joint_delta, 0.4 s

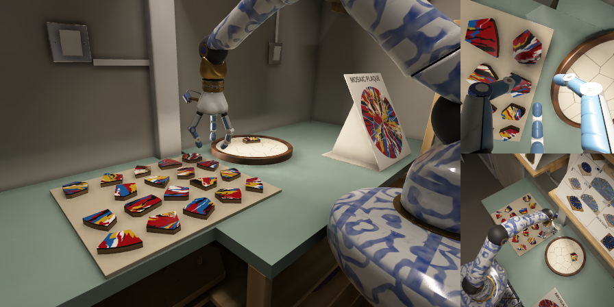R joints -13 39 -8 83 3 53 110, 613 55 74, 9 -4 -99, -26 -97 2, 61, tips 0 -38 146, 34 19 146, -33 19 146. Torso joints 523. Base. Camera 28 541 294, 68 -66 -32, -69 -72 1

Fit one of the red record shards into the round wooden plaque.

R408530494476536540664501t500500500i500500500m500500500 B500500500
